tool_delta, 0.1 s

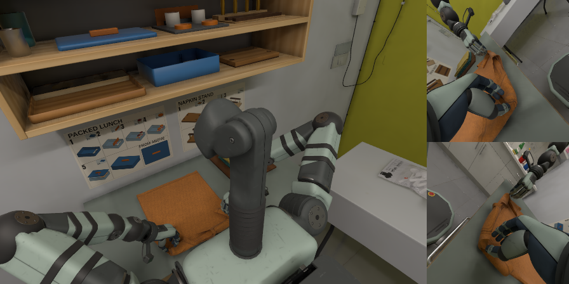R 36 752 621, 0 100 0, -91 0 -41, 19, tips 12 24 104, 18 55 105, 3 55 105, -11 54 102. L -195 751 478, 0 100 -1, -76 -1 -65, 19, tips 13 -23 104, 18 -55 105, 3 -55 105, -11 -54 102. Base. Camera 800, -3 55 83, 100 6 0

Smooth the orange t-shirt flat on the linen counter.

R496501481500500511499t500500500i500500500m500499500r500500500 L496498482500499489499t500499501i500500500m500501500r500500500 B500500500
